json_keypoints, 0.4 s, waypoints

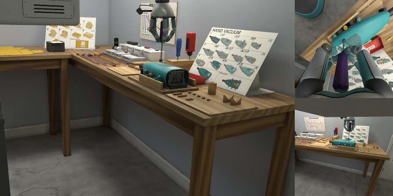R 623 235 1071, 5 -2 -100, 100 -1 5, 19, tips 0 -19 146, 15 -6 145, 8 13 145, -12 13 145, -19 -5 146. Base. Camera -69 -916 1179, 46 84 -27, 88 -47 4
{"arm": {"points": [616.6, 237.2, 1190.6, 603.2, 235.5, 1069.7, 642.6, 235.2, 1071.8], "thumb": [0.0, -19.2, 145.6], "index": [15.0, -5.8, 144.6], "middle": [8.2, 13.4, 144.9], "ring": [-12.4, 13.5, 145.1], "little": [-19.3, -5.2, 145.9]}, "base": [0.0, 0.0, 0.000]}

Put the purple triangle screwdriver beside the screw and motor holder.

{"arm": {"points": [641.6, 202.7, 1195.7, 636.3, 198.6, 1075.2, 659.8, 205.3, 1076.4], "thumb": [-1.0, 1.8, 132.6], "index": [-4.1, 0.2, 132.6], "middle": [2.8, 2.5, 138.8], "ring": [-0.5, -3.6, 132.2], "little": [10.7, -10.3, 126.9]}, "base": [-0.1, 0.1, 0.000]}
